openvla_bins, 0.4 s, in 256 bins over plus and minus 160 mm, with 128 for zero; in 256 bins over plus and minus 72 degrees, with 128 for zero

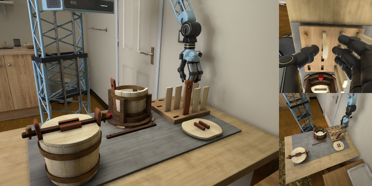R 279 -78 1134, 0 96 29, 50 25 -83, 30, tips 0 -27 176, 30 37 178, 0 26 178, -30 36 178. Base. Camera 471, 3 -94 -34

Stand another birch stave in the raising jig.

128 128 128 128 128 128 22 128 136 128 128 128 128 128 122 128 128 128 128 128 128 128
